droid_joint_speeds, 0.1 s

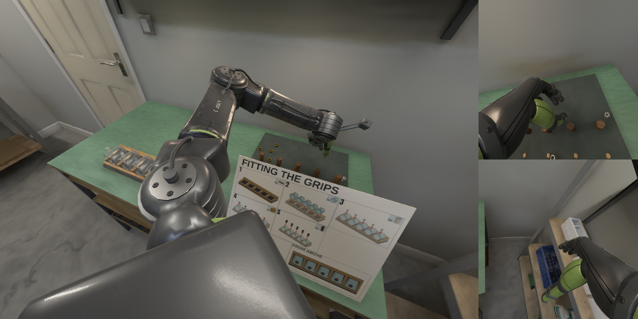R joints 123 40 -80 88 -93 97 -132, 507 -189 505, 0 0 -100, 100 0 0, 96, tips 15 -12 123, 21 106 124, 4 106 125, -13 107 122, -28 104 102. L joints 97 62 -114 99 47 -65 118, 563 397 145, 27 -15 -95, -52 -86 -1, 24, tips 15 -27 125, 24 -66 125, 7 -66 125, -10 -40 66, -22 -39 59. Torso joints 445. Base. Head 66 46. Camera 56 75 615, 28 63 -72, 91 -41 0

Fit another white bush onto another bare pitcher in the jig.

[0.00, 0.00, 0.00, 0.01, 0.00, 0.00, 0.01, 0.00, 0.000, 0.000, 0.000, 0.000, 0.000, 0.000, 0.000, 0.000, 0.000, 0.000, 0.000, 0.000, 0.000, 0.000, 0.000, -0.13, -0.89, 0.04, -0.85, 0.43, 0.04, -0.91, 0.75, 0.000, 0.000, 0.000, 0.000, 0.000, 0.000, 0.000, 0.000, 0.000, 0.000, 0.000, 0.000, 0.000, 0.000, 0.000, 0.001, 0.000, 0.000, 0.00, 0.00, 0.00]
